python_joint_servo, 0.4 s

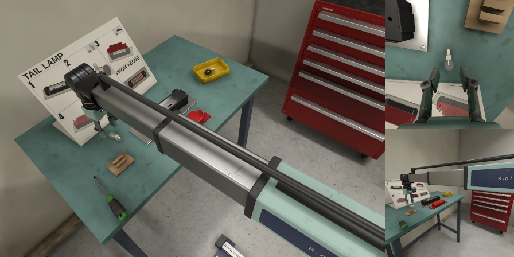R joints -4 89 214 214 0 -89 -9, 935 56 53, 0 0 -100, -22 98 0, 43. Torso joints 667. Base. Camera 298 238 733, 46 -43 -78, -74 -67 -7
arm.servo_j([-0.062, 1.552, 0.214, 0.214, 0.002, -1.554, -0.157])
arm.gripper.move(0.043)
torso.move(0.667)
base.move(0.000, 0.000, 0.000)

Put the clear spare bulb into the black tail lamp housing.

arm.servo_j([-0.061, 1.529, 0.214, 0.214, 0.004, -1.531, -0.161])
